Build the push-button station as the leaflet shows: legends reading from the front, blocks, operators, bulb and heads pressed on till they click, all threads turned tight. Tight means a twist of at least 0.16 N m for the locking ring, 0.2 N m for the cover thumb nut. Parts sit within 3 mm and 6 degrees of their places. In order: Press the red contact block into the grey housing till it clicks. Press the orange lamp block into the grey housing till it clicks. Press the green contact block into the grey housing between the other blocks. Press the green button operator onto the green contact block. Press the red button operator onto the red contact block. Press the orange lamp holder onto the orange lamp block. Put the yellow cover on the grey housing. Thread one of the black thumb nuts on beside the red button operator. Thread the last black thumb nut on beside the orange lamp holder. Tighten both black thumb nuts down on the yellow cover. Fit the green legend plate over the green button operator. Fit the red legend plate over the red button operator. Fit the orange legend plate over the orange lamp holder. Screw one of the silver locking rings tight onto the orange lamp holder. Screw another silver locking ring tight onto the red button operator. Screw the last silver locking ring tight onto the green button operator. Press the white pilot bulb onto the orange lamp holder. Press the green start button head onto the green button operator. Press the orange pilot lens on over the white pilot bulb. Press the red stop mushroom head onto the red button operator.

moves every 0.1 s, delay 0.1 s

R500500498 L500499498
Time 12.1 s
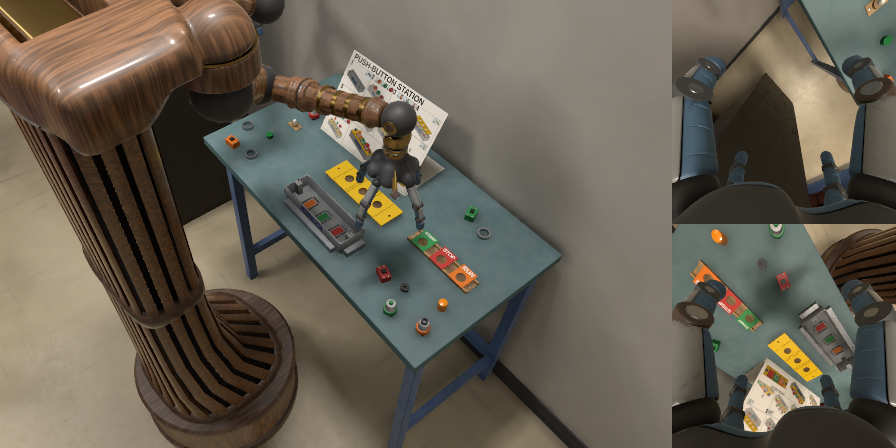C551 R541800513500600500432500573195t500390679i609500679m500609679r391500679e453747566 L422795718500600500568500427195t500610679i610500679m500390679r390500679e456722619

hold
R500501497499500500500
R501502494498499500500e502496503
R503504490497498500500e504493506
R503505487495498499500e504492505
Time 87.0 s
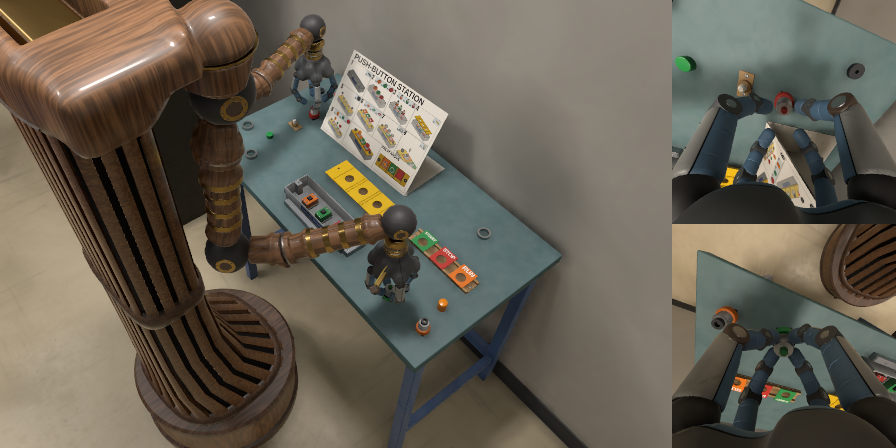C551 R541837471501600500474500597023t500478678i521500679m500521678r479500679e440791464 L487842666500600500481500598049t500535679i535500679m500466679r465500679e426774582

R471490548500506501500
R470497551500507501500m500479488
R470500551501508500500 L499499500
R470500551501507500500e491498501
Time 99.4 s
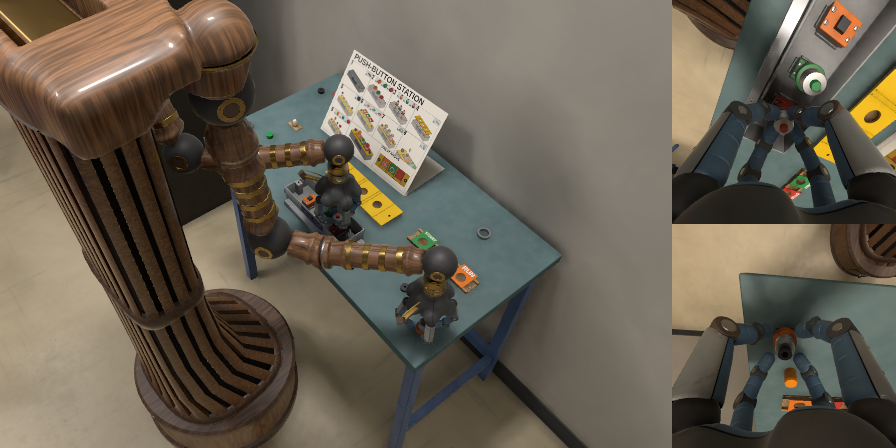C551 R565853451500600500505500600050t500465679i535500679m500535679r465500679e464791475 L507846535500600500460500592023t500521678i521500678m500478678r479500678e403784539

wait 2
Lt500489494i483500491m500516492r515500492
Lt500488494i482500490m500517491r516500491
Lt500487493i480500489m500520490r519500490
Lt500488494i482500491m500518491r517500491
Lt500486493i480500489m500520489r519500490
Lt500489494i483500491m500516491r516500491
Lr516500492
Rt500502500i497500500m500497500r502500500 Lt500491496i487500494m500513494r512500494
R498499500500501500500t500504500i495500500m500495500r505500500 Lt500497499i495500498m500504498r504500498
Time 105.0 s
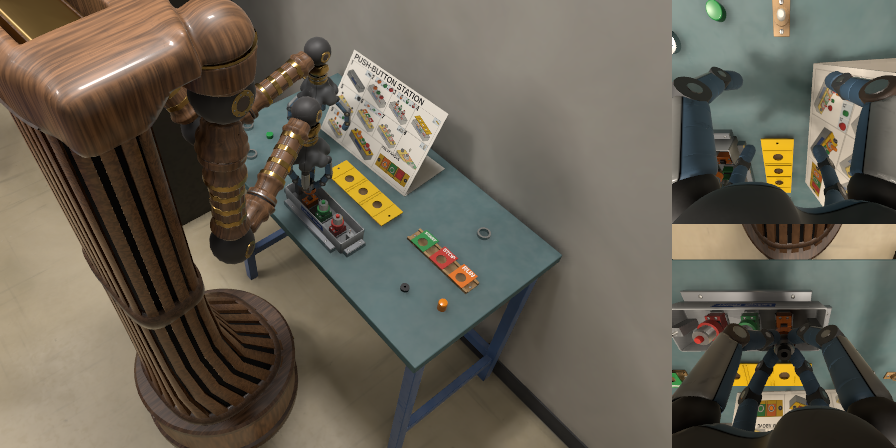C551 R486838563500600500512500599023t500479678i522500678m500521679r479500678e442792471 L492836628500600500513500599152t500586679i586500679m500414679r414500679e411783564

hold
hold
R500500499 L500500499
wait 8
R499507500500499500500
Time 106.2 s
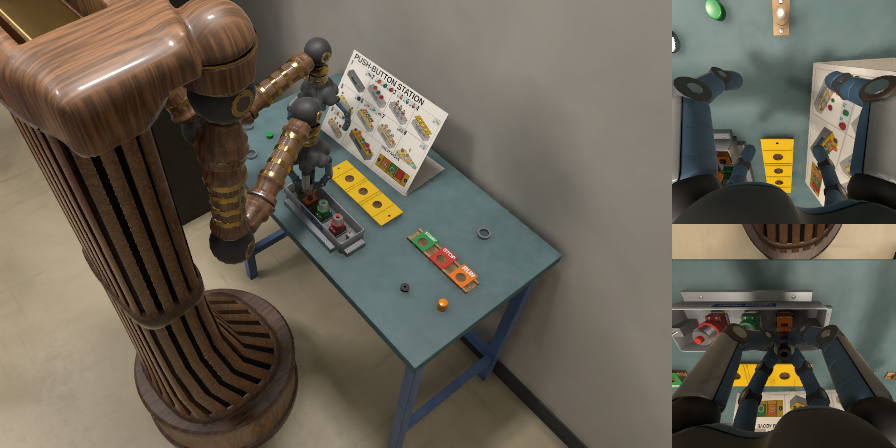C551 R486838563500600500512500599023t500479678i522500678m500521679r479500678e442792471 L492837628500600500513500599152t500586679i586500679m500414679r414500679e411783564

R499515500500498501500
R499515499t500515492i477502487m499477487r523501487
R499510499
R499508500
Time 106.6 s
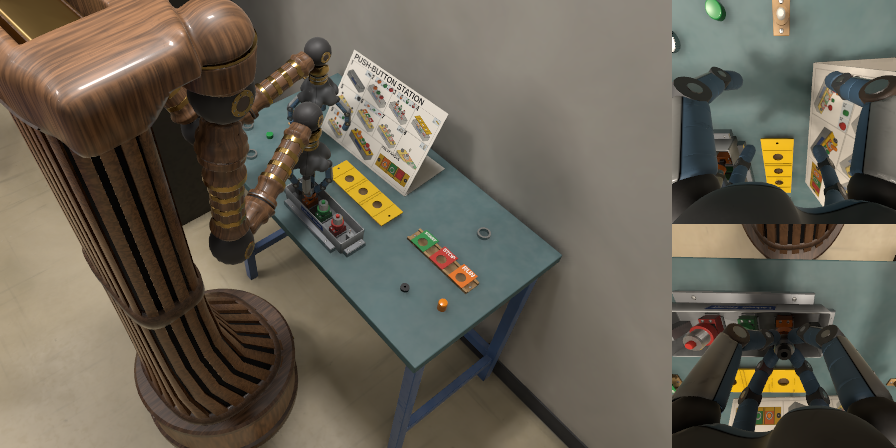C551 R486843563499600500511500599023t500479678i522500678m500521679r479500678e442792470 L492837628500600500513500599152t500586679i586500679m500414679r414500679e411783564

R499508500
R498508499
R498509499
R499509499
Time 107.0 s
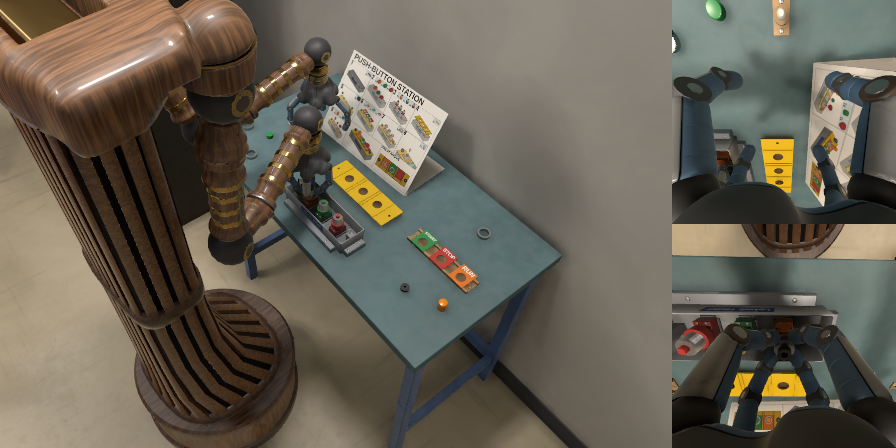C551 R486846563500600500511500599023t500479678i522500678m499522679r479500678e441792470 L492837628500600500513500599152t500586679i586500679m500414679r414500679e411783564

R499510499
Rt500514492i476500486m501476486
hold
R499504499
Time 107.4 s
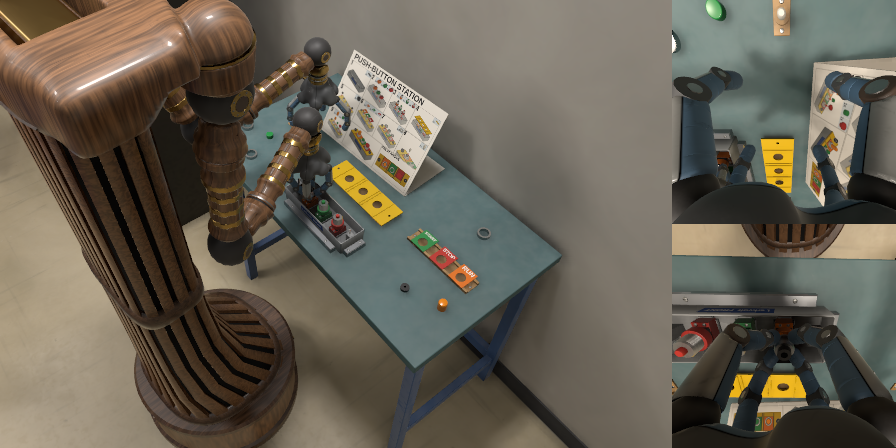C551 R486847563500600501511500599023t500479678i522500678m499521678r479500678e441791470 L492837628500600500513500599152t500586679i586500679m500414679r414500679e411783564

R499501499
R499499499
R499498499
hold
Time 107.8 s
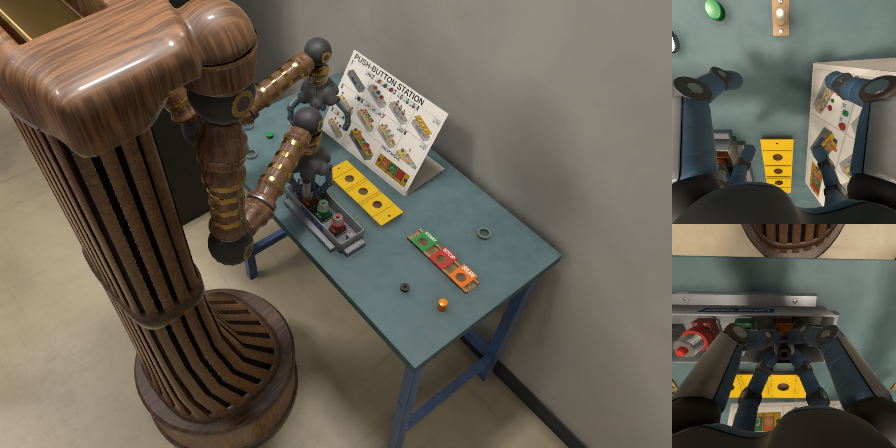C551 R486846563499600500511500599023t500479678i522500678m500521678r479500678e441792470 L492837628500600500513500599152t500586679i586500679m500414679r414500679e412783564

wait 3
Rt500507496i488500494m500488494r512500494
Rt500501500i499500500m500499500r501500500
Rt500499500i501500500m500501500r499500500
R499498499t500499500i501500500m500501500r499500500 L500499498
R499493499t500498499i502500499m500502499r498500499 L506500489
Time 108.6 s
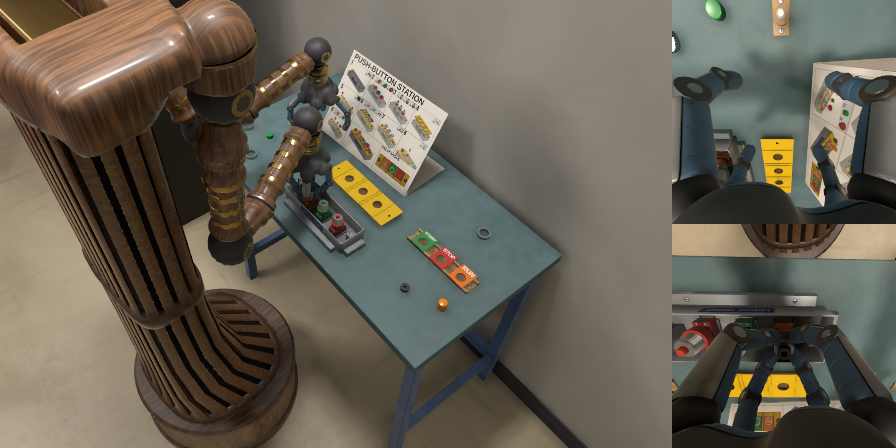C551 R486846563500600500511500599026t500477679i523500679m499523679r477500679e441792470 L492837628500600500513500599152t500586679i586500679m500414679r414500679e411783564

R500487498t500497499i502500499m500502499r498500499 L513502479
R507483491t500493500i507500499m500508499r492500499 L520502468
R515482481t500494501i506500500m500507500r493500500 L525502460e509496486
R525486469 L528503455e512494484
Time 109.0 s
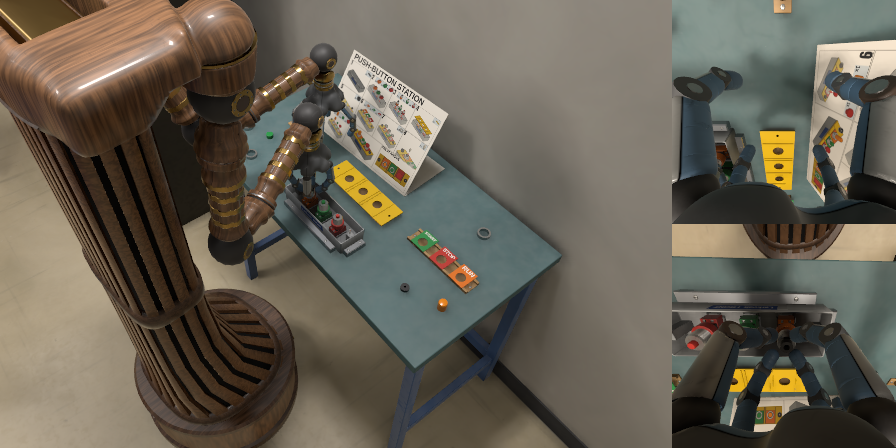C551 R487841561500600500511500599033t500473678i526500678m499526678r475500678e441792470 L498837620500600500513500599152t500586679i586500679m500414679r414500679e412783562

R533492460 L529504454e512493485
R537497456 L529503454e514492486
R537499456t500499500 L529503455e515491485
R536499457499500499500 L528503456e516490485
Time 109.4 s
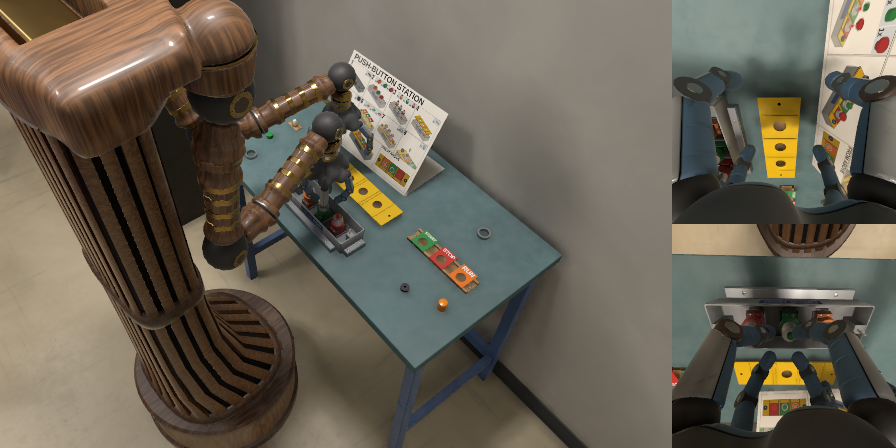C551 R501837545499600501511499599042t500470679i531500678m499532679r469500678e438791466 L511839599500600500513500599152t500586679i586500679m500414679r414500679e418780555

R536499457 L527503457e517489486
R536499457 L524502462e516489487
R536499457 L520502468
R536499457 L513501477
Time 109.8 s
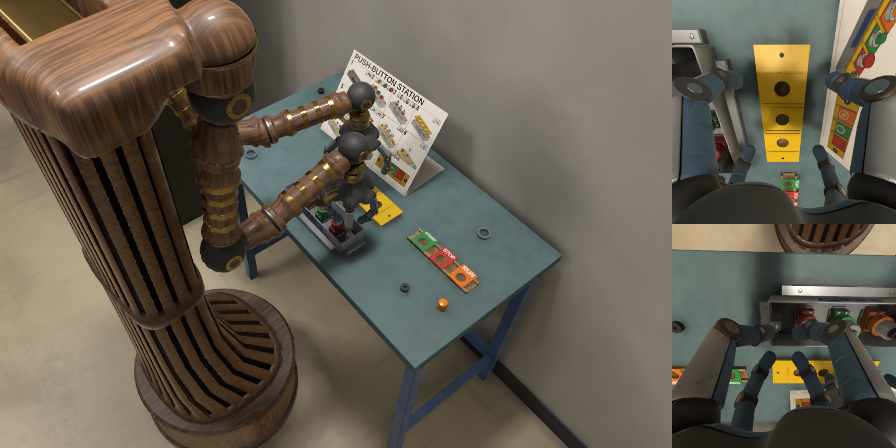C551 R518837526499600501510499599043t500469679i531500678m499532679r469500678e437791465 L524841581499600500513500599152t500586679i586500679m500414679r414500679e425775548

R536499457 L508500486
R536499457 L503500493
R536499457
R537498458
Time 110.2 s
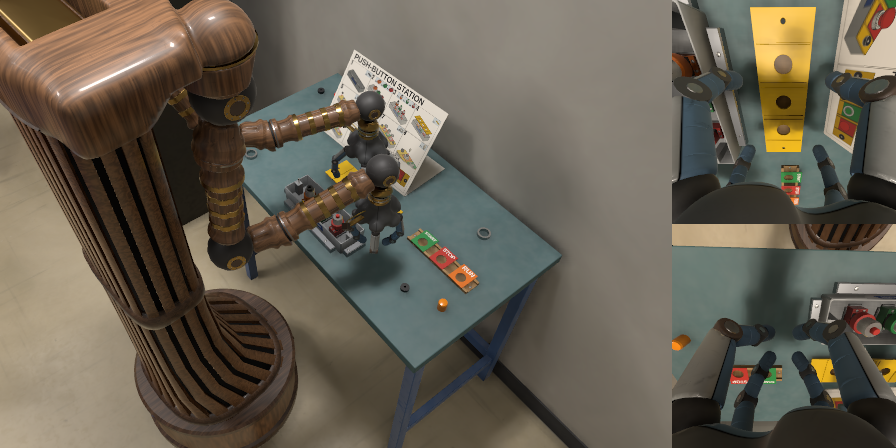C551 R535837506499600501510499599043t500469679i531500678m499532679r469500678e442792467 L529842573500600500513500599152t500586679i586500679m500414679r414500679e428773546

R536500459
R531503463
R524505470
R514508482
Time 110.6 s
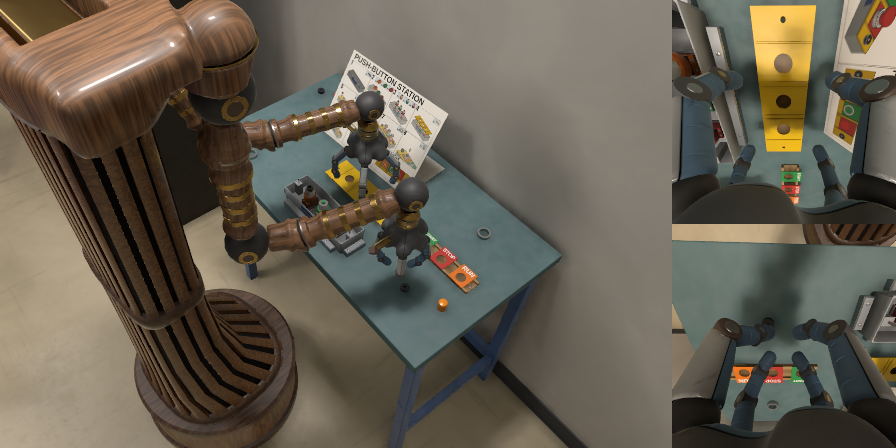C551 R551838488499600501510499599043t500469679i531500678m499532679r469500678e452792472 L529842573500600500513500599152t500586679i586500679m500414679r414500679e428773546

R506510493
R500507499
hold
hold
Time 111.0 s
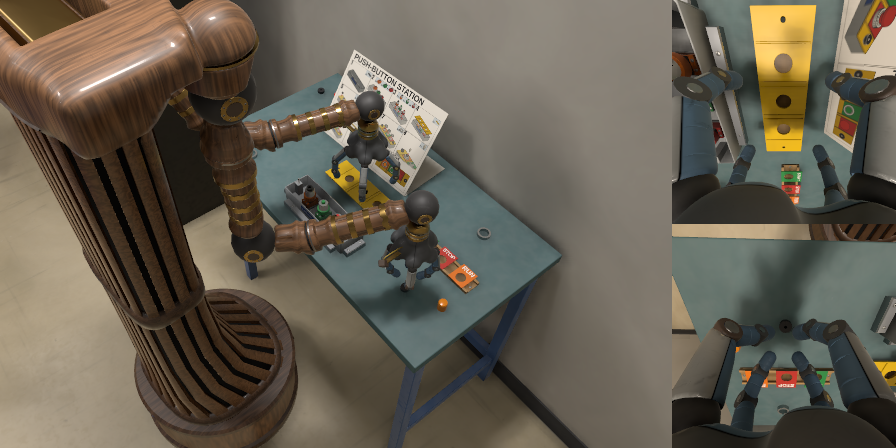C551 R556842483499600500511500599043t500469679i531500678m499532679r469500678e454792473 L529842573500600500513500599152t500586679i586500679m500414679r414500679e427773546

hold
hold
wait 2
R498499501 L498499501
hold
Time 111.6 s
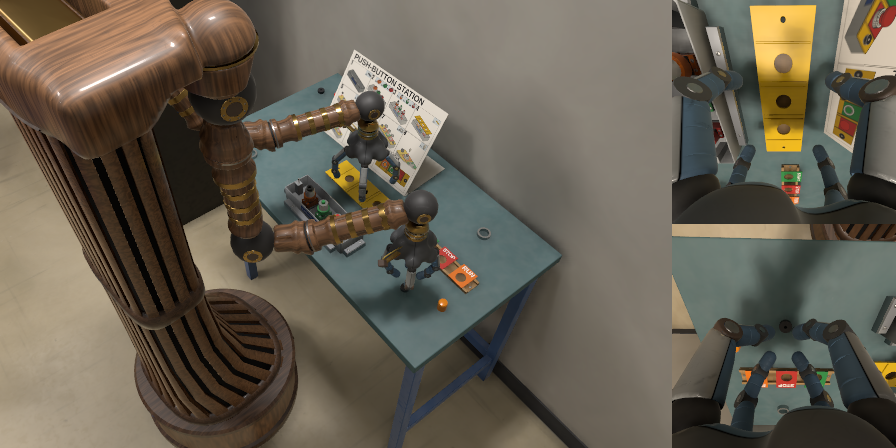C551 R556842483500600500511500599043t500469679i531500678m499532679r469500678e454792473 L529842573500600500513500599152t500586679i586500679m500414679r414500679e428773546

hold
hold
L498509500
L497519501
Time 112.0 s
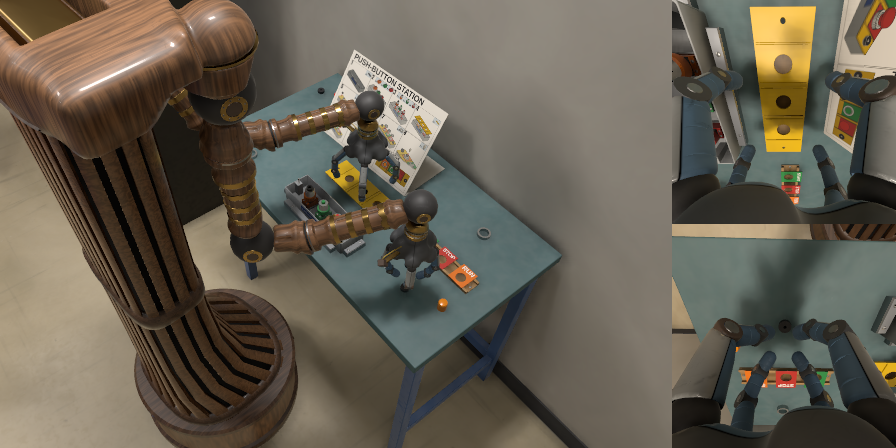C551 R556842483500600500511500599043t500469679i531500678m499532679r469500678e454792473 L529842574500600500513500599152t500586679i586500679m500414679r414500679e427773546

L497524501
L497524501
L497521501
L498517500
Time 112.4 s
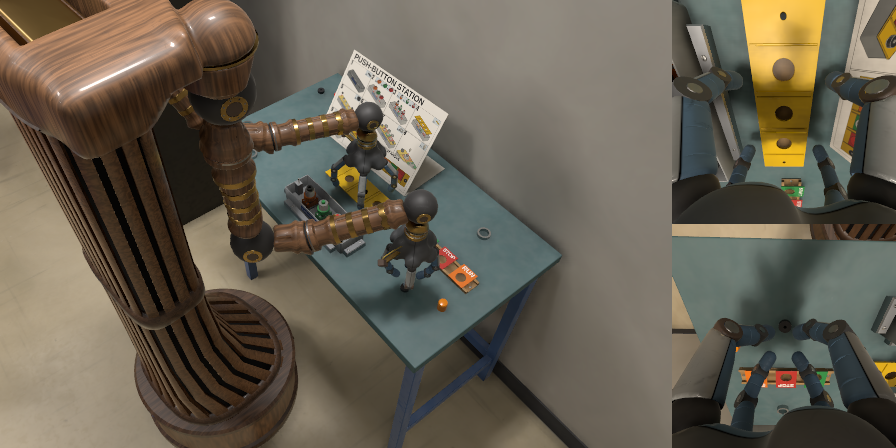C551 R556842483500600500511500599043t500469679i531500678m499532679r469500678e454792473 L528853574499600500513500599152t500586679i586500679m500414679r414500679e427774548

L498512500
L498508500e502498498
L498504500
hold
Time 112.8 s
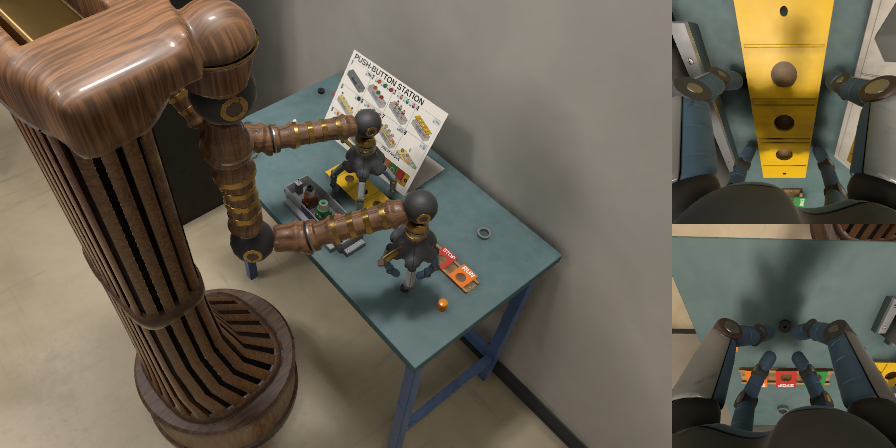C551 R556842483500600500511500599043t500469679i531500678m499532679r469500678e454792473 L528859574500600500513500599152t500586679i586500679m500414679r414500679e427774548

hold
R498508500 Lt500495500i498500500m500503500r503500500
R498519500 Lt500493500i495500500m500505500r506500500
R498524501 Lt500494500
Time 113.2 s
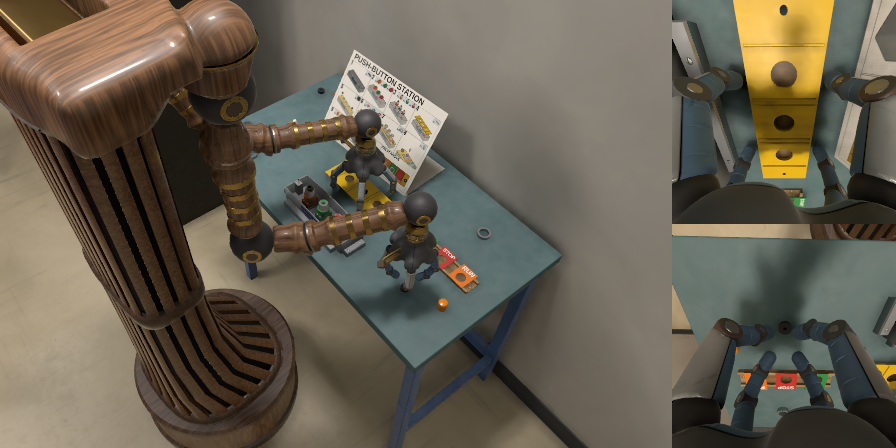C551 R556845483499600500511500599043t500469679i531500678m500532679r469500678e453792473 L528858574500600500513500599149t500584679i585500679m500415679r415500679e427774548

R498525501 Lt500498500i495500500m500505500r506500500
R498521500 Li495500500m500505500r506500500
R498516500 Li495500500m500505500r506500500
R498512500 Lt500498500i495500500m500505500r506500500
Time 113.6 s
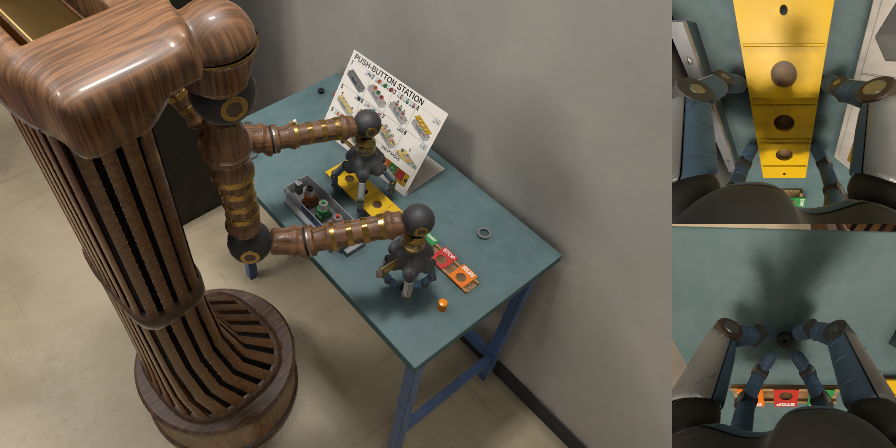C551 R555855483499600500511500599043t500469679i531500678m499532679r469500678e452792472 L528858574500600500513500599139t500580679i579500679m500421679r422500679e427774548

R498508500 Lt500497500i495500500m500505500r505500500
R498504500 Lt500496500i495500500m500501500r500500501
Lt500497500i501500500
Lt500496500i501500500m500499500
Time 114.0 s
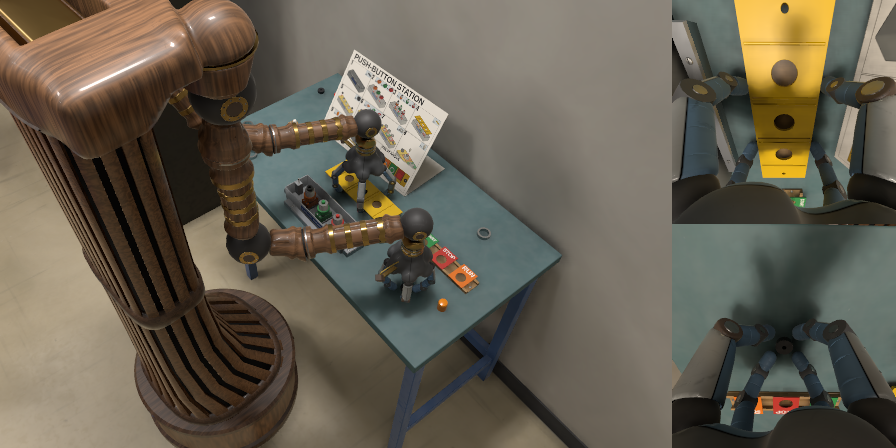C551 R555859484500600500511500599043t500469679i531500678m499532679r469500678e452792472 L528858574500600500513500599133t500577679i575500679m500424679r424500679e427774548

L499498500t500498500i494500500m500506500r507500500
L499494500t500492500i484500499m500516499r515500499
L499488500t500487499i476500497m500525497r523500497
L498480499t500485498i478501497r522498497
L495473498i481503498m497520498
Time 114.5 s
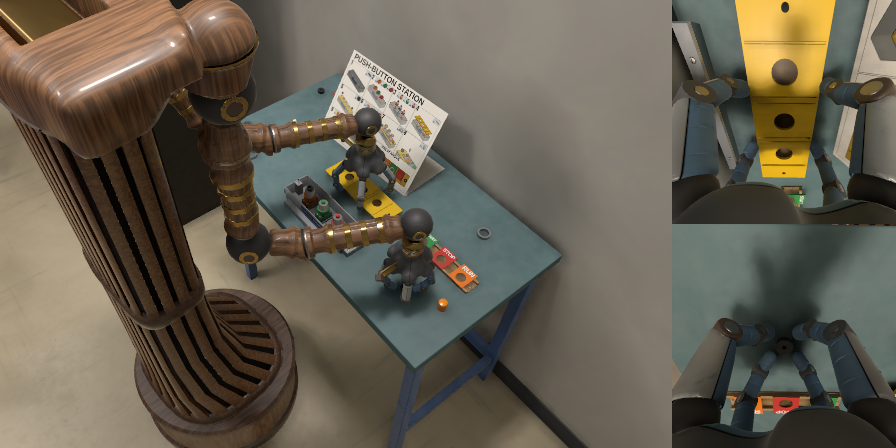C551 R555859484500600500511500599043t500469679i531500678m499532679r469500678e451792472 L528856574500600500513500599128t500575679i571498679m502428679r428502679e427774548

L485470490t500486499i482505498m496518498r520495498
L475470481500499500500i481506498
L466477475m495519498e470514492
L462486472i481507498r519494498e467515494
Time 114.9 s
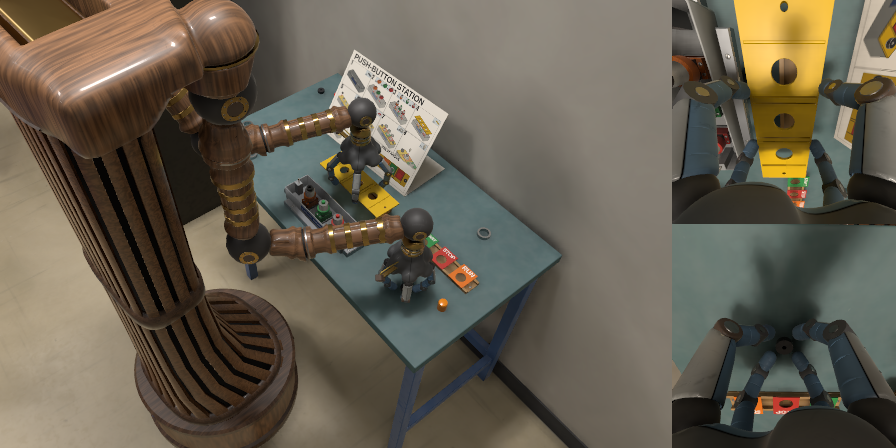C551 R555859484500600500511500599043t500469679i531500678m499532679r469500678e451792472 L522844569501600500512500599125t500574679i570497679m503429678r429503679e419778546

L465492474
L471495478
L479497484i481508498m493518498
L486498490
